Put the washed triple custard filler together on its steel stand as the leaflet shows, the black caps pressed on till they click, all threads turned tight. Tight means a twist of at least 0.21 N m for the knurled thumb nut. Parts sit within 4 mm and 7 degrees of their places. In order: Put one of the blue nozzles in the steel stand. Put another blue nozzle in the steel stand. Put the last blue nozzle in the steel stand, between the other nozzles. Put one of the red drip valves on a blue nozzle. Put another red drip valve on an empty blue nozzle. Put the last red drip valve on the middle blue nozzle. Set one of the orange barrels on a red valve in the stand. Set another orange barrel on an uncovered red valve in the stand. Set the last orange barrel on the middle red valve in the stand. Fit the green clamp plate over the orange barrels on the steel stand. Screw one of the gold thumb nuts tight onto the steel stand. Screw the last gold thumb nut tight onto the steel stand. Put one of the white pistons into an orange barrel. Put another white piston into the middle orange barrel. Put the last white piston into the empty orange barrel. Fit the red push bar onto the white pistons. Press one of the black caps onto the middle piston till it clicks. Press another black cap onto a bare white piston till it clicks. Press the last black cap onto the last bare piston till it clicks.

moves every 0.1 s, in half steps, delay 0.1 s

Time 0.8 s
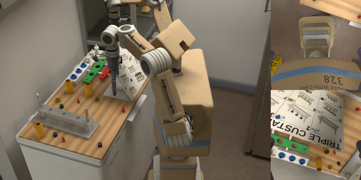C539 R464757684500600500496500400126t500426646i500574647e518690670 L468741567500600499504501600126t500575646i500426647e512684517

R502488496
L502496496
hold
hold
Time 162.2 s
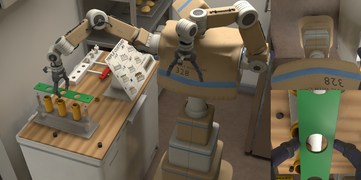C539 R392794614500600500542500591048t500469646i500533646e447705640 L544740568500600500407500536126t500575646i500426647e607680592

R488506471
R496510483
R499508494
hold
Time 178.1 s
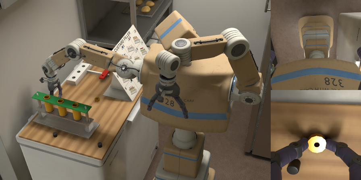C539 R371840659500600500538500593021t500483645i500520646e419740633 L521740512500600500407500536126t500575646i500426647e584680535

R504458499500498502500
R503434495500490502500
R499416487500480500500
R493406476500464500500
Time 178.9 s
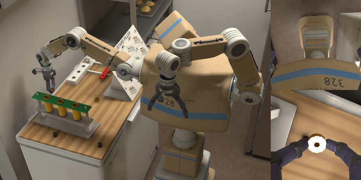C539 R367813650500600500492500600021t500483645i500520646e421717624 L521740512500600500407500536126t500575646i500426647e584680535

R476418440498408500500
R476418440498406500500
R478422440498406500500
R478422440498408500500
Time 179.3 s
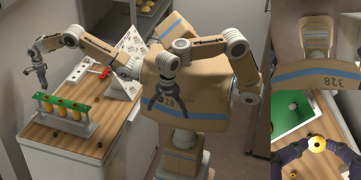C539 R362796637500600501432499573021t500483645i500520646e422710615 L521740511500600500407500536126t500575646i500426647e584680535

R478424442498412500500
R485442458498434500500
R491460474500454500500e490516500
R497478487500476500500
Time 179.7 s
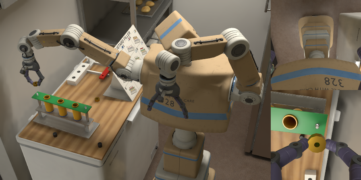C539 R357783626500600500403500526021t500483645i500520646e421709611 L521740511500600500407500536126t500575646i500426647e584680535

hold
hold
R506496501498502502500
hold
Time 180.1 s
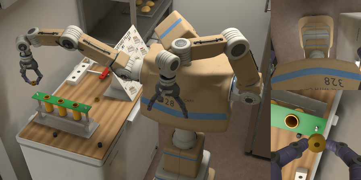C539 R356782625500600501402500519021t500483645i500520646e421710611 L521740512500600500407500536126t500575646i500426647e584680535

hold
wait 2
R503498503
hold
hold
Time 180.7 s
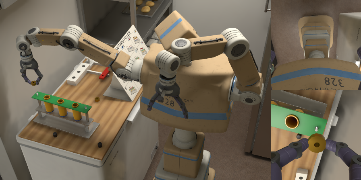C539 R356782625500600500402500519021t500483645i500520646e421710611 L521740511500600500407500536126t500575646i500426647e584680535

hold
R504512501
R503528503
R505542503
R505546503
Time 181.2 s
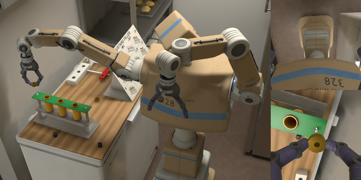C539 R356786625500600500402500519021t500483645i500520646e419712611 L521740511500600500407500536126t500575646i500426647e584680535

R505540503498500502500
R506528501
R506514501
R504502501
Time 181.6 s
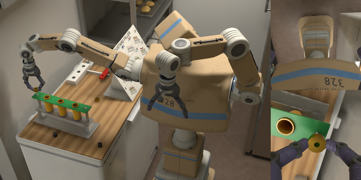C539 R357794625499600499402500519021t500483645i500520646e418714610 L521740512500600500407500536126t500575646i500426647e584680535

hold
hold
R504498501t500532483i500454469
R504502499498500502500
R504508499
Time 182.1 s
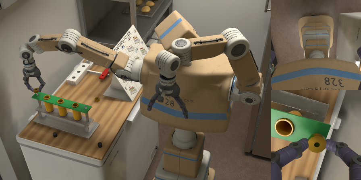C539 R356795625499600499402499519021t500483645i500520646e418714611 L521740512500600500407500536126t500575646i500426647e584680535

R504512501
R504512501500500502500
R506514501500508502500
R504506501500548500500
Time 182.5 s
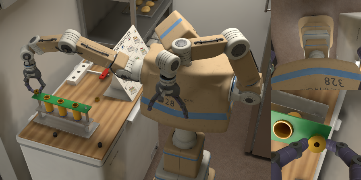C539 R356798625498600498402499520020t500483645i500520646e418715610 L521740512500600500407500536126t500575646i500426647e584680535

R502498498500594500500
R500496498500618500500
R500496498500622500500
R500496500500624500500
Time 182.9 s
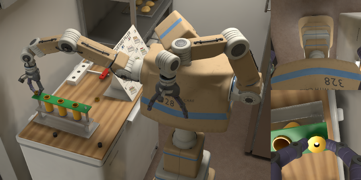C539 R356799625498600499434499575020t500482645i500519646e419713610 L522740511500600500407500536126t500575646i500426647e584680535

R500496500500622500500
R500496502500624500500
R499496504500626500500
R499496504500624502500
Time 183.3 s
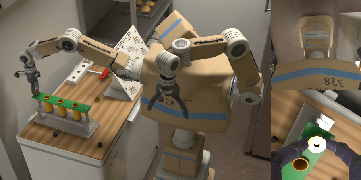C539 R356799625499600501516499599020t500482645i500519646e419714611 L521740511500600500407500536126t500575646i500426647e584680535

R499496504500624502500
R501496506500626500500
R501496506500624500500
R501496506500624500500
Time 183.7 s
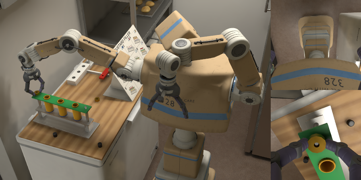C539 R356799625500600501586500551020t500482645i500519646e418716613 L521740511500600500407500536126t500575646i500426647e584680535

R503496507500626500500
R505496507500626500500
R505496507502626500500
R507496508502622500500
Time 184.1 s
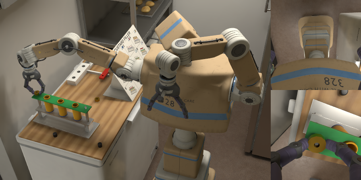C539 R356799625501600500594499466020t500483645i500520646e416720613 L521740511500600500407500536126t500575646i500426647e584680535

R509496506500626500500
R509496506500624500500
R509496504500624500500
R510496502502624500500
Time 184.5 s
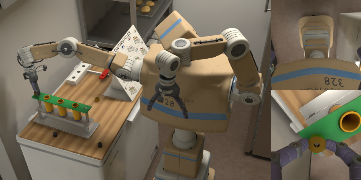C539 R356799626501600499533499406020t500483645i500520646e414725612 L521740512500600500407500536126t500575646i500426647e584680535

R510496502500624500500
R510496502500624500500
R510496500500618500500
R508496500500576500500
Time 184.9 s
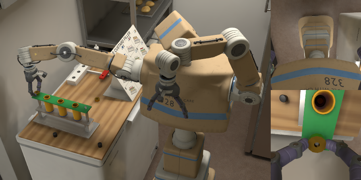C539 R356799626500600500449500414020t500483645i500520646e412729610 L521740512500600500407500536126t500575646i500426647e585680535

R508496500500532500500
hold
hold
Rt500525488i500463479
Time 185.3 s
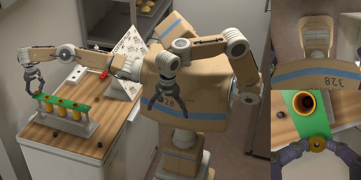C539 R356799626500600500430500429021t500482645i500520646e412730609 L521740512500600500407500536126t500575646i500426647e585680535

Rt500509497i500486495
R508496500500498500500t500499500i500501500
R508496500500490500500t500497500i500503500
R506496499500450500500t500495500i500504500
R506496501500408500500t500492500i500506500
R506496501500384502500t500493500
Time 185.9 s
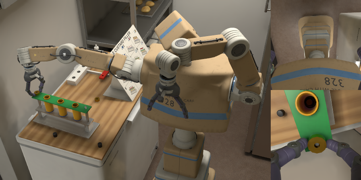C539 R356799625500600500449500414029t500478646i500524646e413728610 L521740511500600500407500536126t500575646i500426647e584680535

R506496501500380502500t500496500i500502500
R504496501500378500500
R504496501500376500500
R506496501500378500500
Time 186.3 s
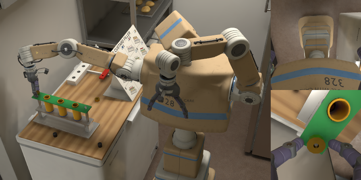C539 R356799626500600500533500406038t500473646i500527646e415723613 L521740512500600500407500536126t500575646i500426647e584680535

R504496501500378502500
R504496501500380502500
R504496501500376502500
R504496501500378502500
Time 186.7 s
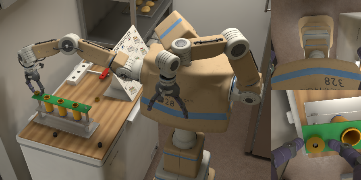C539 R356799626500600500594499465038t500473646i500527646e417718614 L521740512500600500407500536126t500575646i500426647e584680535

R504496501500378502500
R504496501500376502500
R504496501500378500500
R503496503500380500500
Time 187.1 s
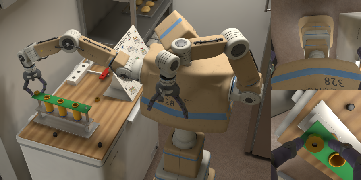C539 R357799625500600500586500551038t500473646i500527646e418715613 L521740512500600500407500536126t500575646i500426647e584680535

R502496502500380502500
R504496501500376502500
R504496501498376502500
R502496500498380500500
